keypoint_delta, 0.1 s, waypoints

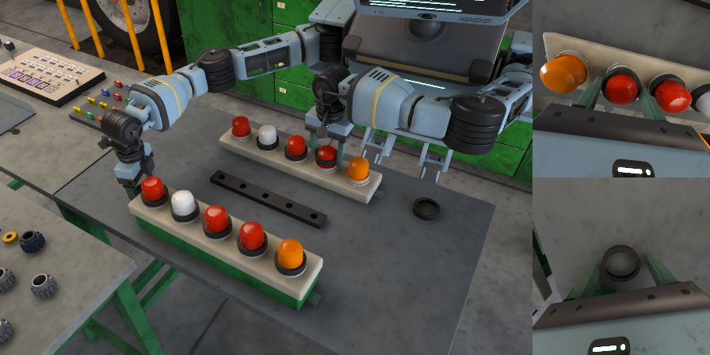R -358 799 792, 0 100 0, 22 0 98, 81. L 126 741 846, 0 100 -1, -85 0 53, 63. Base. Camera 816, -3 70 72, 100 4 0

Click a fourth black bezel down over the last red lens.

R500501500505500522494501477 L500514500508500495491500505 B500501500
